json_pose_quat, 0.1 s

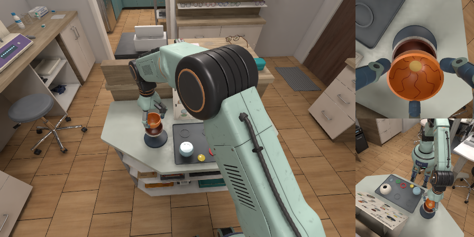R 544 206 162, 0 0 -100, -1 100 0, 74, tips 0 -44 147, 40 23 146, -39 22 147. Base. Camera 49 193 718, 64 -14 -76, -21 -98 0
{"arm": {"position": [0.544, 0.206, 0.162], "rotation": [0.002, 0.004, -1.000, 0.001], "gripper": 0.074, "thumb": [0.000, -0.044, 0.147], "index": [0.040, 0.023, 0.146], "middle": [-0.039, 0.022, 0.147]}, "base": [0.000, 0.000, 0.000]}

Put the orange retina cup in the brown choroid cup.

{"arm": {"position": [0.544, 0.205, 0.154], "gripper": 0.059, "thumb": [0.000, -0.041, 0.146], "index": [0.035, 0.020, 0.146], "middle": [-0.034, 0.020, 0.146]}}
